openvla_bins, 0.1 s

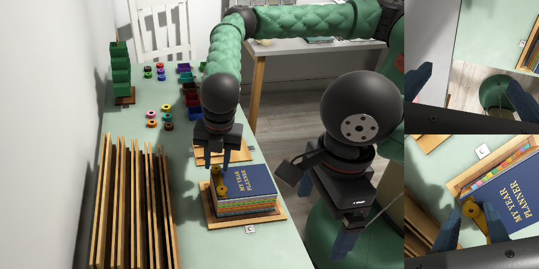R 37 75 843, -1 78 62, 98 12 -14, 34. L 184 132 524, 0 78 62, -16 -62 77, 110. Camera 684, 1 -78 -62

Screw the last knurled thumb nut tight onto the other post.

129 130 120 128 136 134 79 128 128 128 128 128 128 255
